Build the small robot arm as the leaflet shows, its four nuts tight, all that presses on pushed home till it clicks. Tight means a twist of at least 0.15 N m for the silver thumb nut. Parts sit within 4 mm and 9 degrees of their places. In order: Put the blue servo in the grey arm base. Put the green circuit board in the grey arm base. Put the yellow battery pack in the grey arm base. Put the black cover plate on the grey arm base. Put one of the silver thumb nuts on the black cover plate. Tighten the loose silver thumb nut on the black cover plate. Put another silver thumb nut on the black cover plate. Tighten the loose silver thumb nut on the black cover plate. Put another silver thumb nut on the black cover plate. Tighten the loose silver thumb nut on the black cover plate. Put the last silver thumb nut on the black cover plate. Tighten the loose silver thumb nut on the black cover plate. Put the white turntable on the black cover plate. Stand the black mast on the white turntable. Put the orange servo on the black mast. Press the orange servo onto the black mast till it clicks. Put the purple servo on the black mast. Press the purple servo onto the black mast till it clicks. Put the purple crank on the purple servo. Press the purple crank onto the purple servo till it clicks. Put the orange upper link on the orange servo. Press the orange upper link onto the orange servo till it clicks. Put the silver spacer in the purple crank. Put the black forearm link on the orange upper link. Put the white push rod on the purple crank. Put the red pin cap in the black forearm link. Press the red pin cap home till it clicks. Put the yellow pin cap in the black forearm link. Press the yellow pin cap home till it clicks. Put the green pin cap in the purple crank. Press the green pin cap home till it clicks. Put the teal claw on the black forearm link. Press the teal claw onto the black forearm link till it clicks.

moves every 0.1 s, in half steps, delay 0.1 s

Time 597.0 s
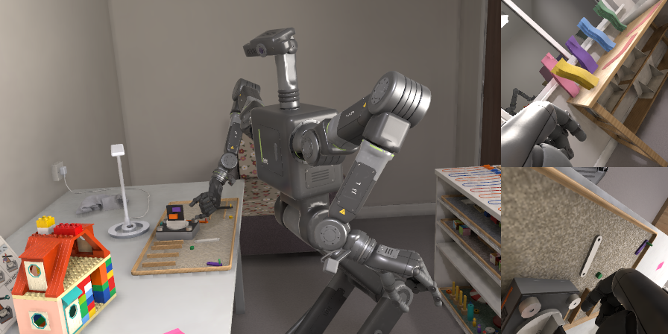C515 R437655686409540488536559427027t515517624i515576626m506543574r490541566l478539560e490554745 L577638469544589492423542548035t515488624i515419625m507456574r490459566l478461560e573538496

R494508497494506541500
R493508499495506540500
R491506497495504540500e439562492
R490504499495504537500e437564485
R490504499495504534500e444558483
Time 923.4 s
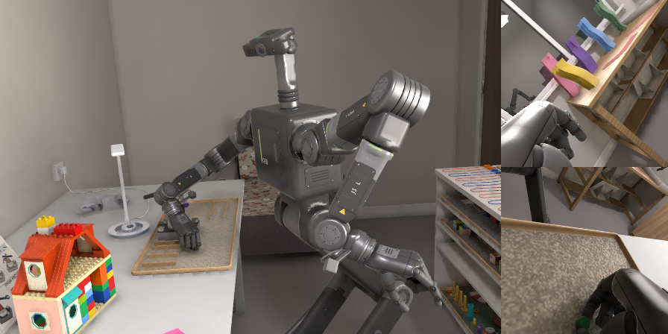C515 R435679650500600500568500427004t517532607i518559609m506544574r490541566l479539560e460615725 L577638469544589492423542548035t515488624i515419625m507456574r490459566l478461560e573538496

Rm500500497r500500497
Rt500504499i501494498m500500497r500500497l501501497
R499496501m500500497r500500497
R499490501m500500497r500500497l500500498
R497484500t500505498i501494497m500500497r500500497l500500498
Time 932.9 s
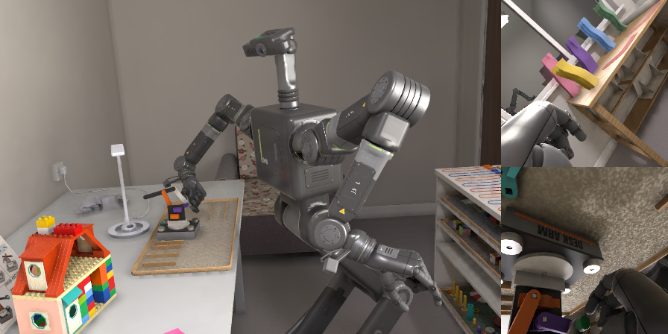C515 R430650692497503400550587501014t518526607i517566608m506543568r490541559l478540554e473568744 L577637469544589492423542548035t515488624i515419625m507456574r490459566l478461560e573538496

Rt500500499r500500502l500500502
hold
Rr500500502
Rr500500502l501500502
Rm500500501r500500502
R500500506r500500502
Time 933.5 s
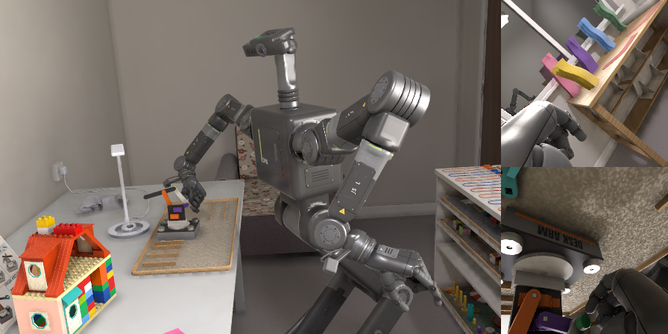C515 R430650692497503400550587501013t517526606i517567608m506543574r490541564l478539559e473568744 L577637469544589491423542548035t515488624i515419625m507456574r490459566l478461560e573538496

R500500517
R499498527t500501500
R499498530
R501498540
R503500555
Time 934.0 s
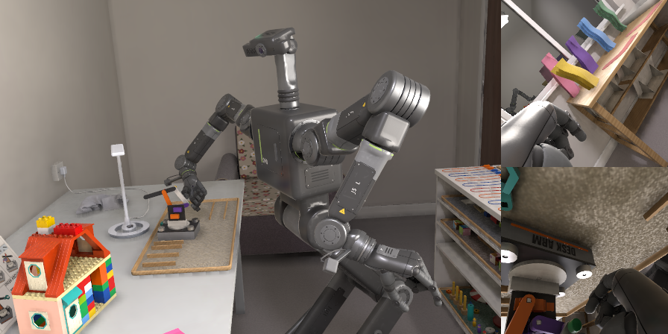C515 R431649697497503400550587501013t517527606i517567608m506543574r490541566l479540559e474568744 L577637469544589491423542548035t515488624i515419625m507456574r490459566l478461560e573538496

R503498552
hold
hold
R499500499
hold
hold
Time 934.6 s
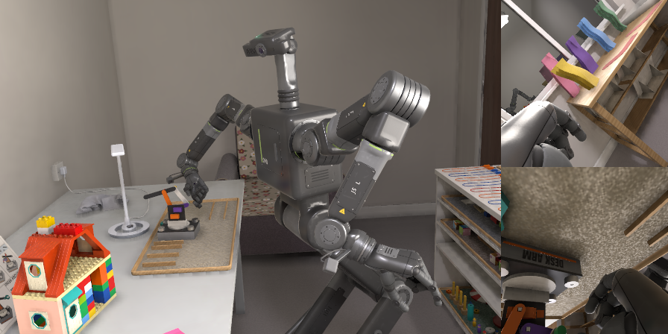C515 R431649705497503400550587501013t517527606i517567608m506543574r490541566l479540559e473568744 L577637469544589491423543548035t515488624i515419625m507456574r490459566l478461560e573538496

Rt501498504i499503505
Rt501488514i498515514
Rt500473518i498529516
Rt499467512i499532508
Rt499475503
Rt498487498i501509498
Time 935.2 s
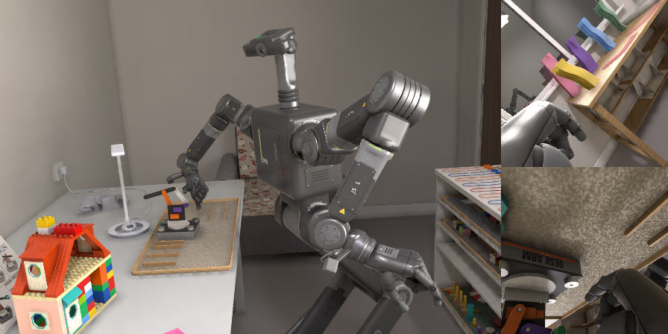C515 R431649706497503400550587501054t518501625i515597625m506543574r490541566l479540559e473568744 L577637469544589491423543548035t515488624i515419625m507456574r490459566l478461560e573538496

hold
Ri500501500
Rt499499500
hold
hold
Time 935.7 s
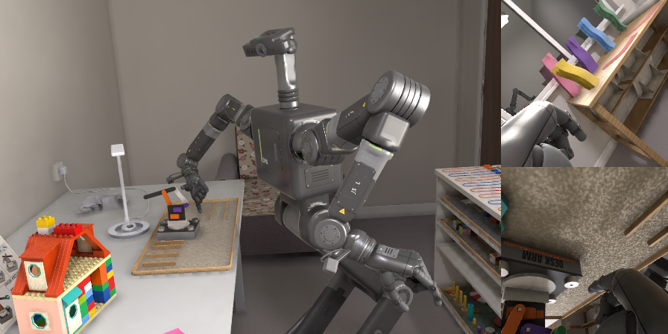C515 R431649706497503400550587501071t516488623i515606623m506543574r490541566l479540559e473568744 L577637469544589491423543548035t515488624i515419625m507456574r490459566l478461560e573538496

R501496496498510493500t500507501i500497501
R503494491495520485500t500511502i500492502
R507490490495528479500t500512501i500489502
R508488488497530475500t500512500i500487500
R510488487498530473500t500510500i500489500
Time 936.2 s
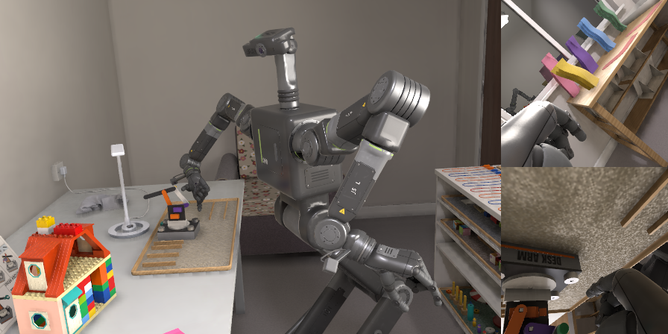C515 R432649704485501401556582492057t515498625i515597626m506543574r490541566l479540559e475566744 L577637469544589491423543548035t515488624i515419625m507456574r490459566l478461560e573538496

R510488487497530475500t500510500i500490500
R508488488497532475500t500506500i500489500
R508486488498532473500
R508486488498530473500t500503500i500496500
R508486488499530475500i500498500e528474502
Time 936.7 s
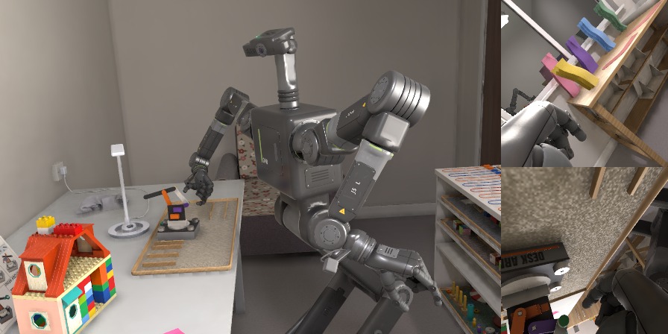C515 R433646702459505409569567473035t515511625i515579626m506543574r490541566l479540559e479560744 L577637469544589491423543548035t515488624i515419625m507456574r490459566l478461560e573538496

R508486488499530475500t500503500e527472501
R507486487499532475500t500503500
R507486487501532473500t500505499i500494499m500500499
R507486487502530474500t500502500i499500500m500501500
R507486487501530476500i500502500
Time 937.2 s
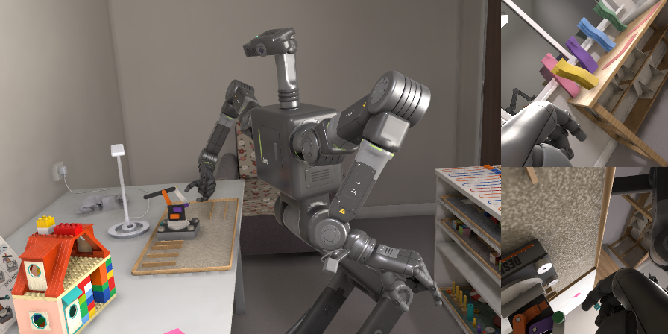C515 R435643699438517424572550452029t515516624i515576625m506543574r490541566l479540559e485553744 L577637469544589491423543548035t515488624i515419625m507456574r490459566l478461560e573538496

R507486487499530475500
R507486487499532475500i500501500
R505486489499532475500
R505486489499530475500m500499500
R504486487499530475500
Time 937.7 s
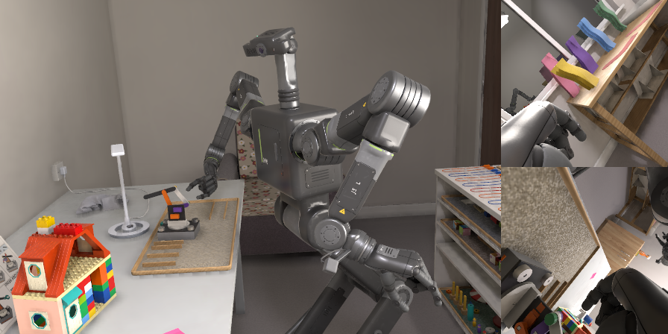C515 R436640697425531441567536435030t515516625i515578625m506544574r490541566l479540559e490544742 L577637469544589491423543548035t515488624i515419625m507456574r490459566l478461560e573538496

R503488489499532475500
R503488489499532475500
R503488489499530475500
R500488489499530475500
R498490490498530473500
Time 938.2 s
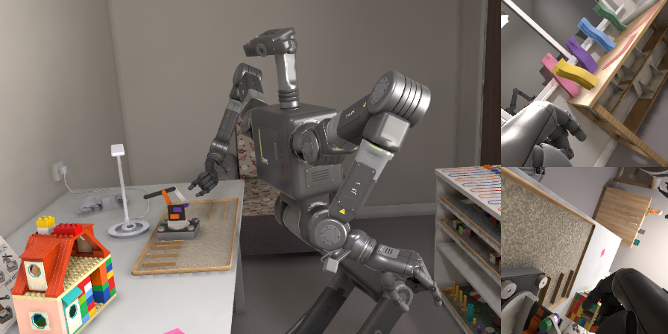C515 R437638695421550465550520416029t515516625i515578625m506543574r490541566l479540559e493537739 L577637469544589491423542548035t515488624i515419625m507456574r490459566l478461560e573538496

R498492490498530473500
R498494490497530475500
R497494489497530475500
R496494490495530473500
R493496493495530473500
